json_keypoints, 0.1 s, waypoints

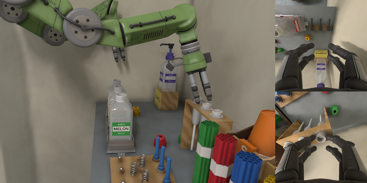R 708 -198 966, 31 -15 -94, 44 90 0, 27, tips 18 -22 146, 18 21 146, -18 22 146, -18 -21 146. L 527 314 1025, 21 -2 -98, 11 99 0, 36, tips 18 26 147, 18 -26 146, -18 -26 146, -18 26 146. Base. Camera 314 -778 1156, 27 92 -27, 96 -27 5
{"right": {"points": [671.6, -179.1, 1078.9, 698.0, -218.6, 966.3, 718.8, -176.7, 966.2], "thumb": [18.4, -21.9, 146.5], "index": [18.4, 20.9, 146.5], "middle": [-18.4, 21.5, 146.5], "ring": [-18.4, -21.1, 146.4]}, "left": {"points": [502.1, 317.0, 1142.0, 530.1, 342.0, 1024.7, 523.7, 286.2, 1024.7], "thumb": [18.5, 26.2, 146.6], "index": [18.4, -26.1, 146.4], "middle": [-18.4, -26.5, 146.4], "ring": [-18.4, 26.5, 146.4]}, "base": [0.0, 0.0, 0.000]}

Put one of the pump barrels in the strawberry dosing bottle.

{"right": {"points": [671.5, -179.0, 1079.2, 700.0, -214.6, 966.6, 717.1, -180.1, 966.6], "thumb": [18.4, -17.6, 146.0], "index": [18.4, 16.6, 146.5], "middle": [-18.4, 17.3, 146.5], "ring": [-18.4, -17.2, 146.3]}, "left": {"points": [503.0, 316.2, 1142.2, 530.4, 341.5, 1024.7, 524.3, 285.4, 1024.7], "thumb": [18.7, 26.6, 146.6], "index": [18.4, -26.8, 146.6], "middle": [-18.4, -26.5, 146.7], "ring": [-18.4, 26.8, 146.3]}, "base": [0.1, 0.8, 0.000]}
